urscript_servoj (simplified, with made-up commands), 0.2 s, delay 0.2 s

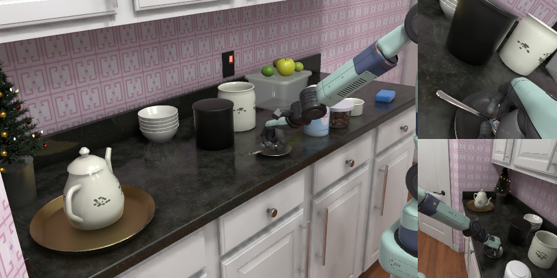R joints 92 10 6 120 -53 8 70, 59 -501 12, 12 -17 -98, -23 -96 13, 5, tips 17 33 106, 18 62 108, 7 43 71, -10 42 63, -21 39 57. Camera 1059 313 583, -62 -69 -38, -73 68 -5
servoj([1.6017, 0.1690, 0.1114, 2.0993, -0.9250, 0.1375, 1.2257])
rq_move(243)
set_thumb([0.017, 0.033, 0.106])
set_index([0.018, 0.062, 0.108])
set_middle([0.007, 0.043, 0.071])
set_ring([-0.010, 0.042, 0.063])
set_little([-0.021, 0.039, 0.057])

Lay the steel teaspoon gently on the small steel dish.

servoj([1.8410, 0.0491, 0.3884, 2.0171, -0.4094, 0.4134, 0.6938])
rq_move(182)
set_thumb([0.015, 0.018, 0.106])
set_index([0.016, 0.077, 0.107])
set_middle([0.007, 0.044, 0.074])
set_ring([-0.010, 0.041, 0.066])
set_little([-0.021, 0.039, 0.059])
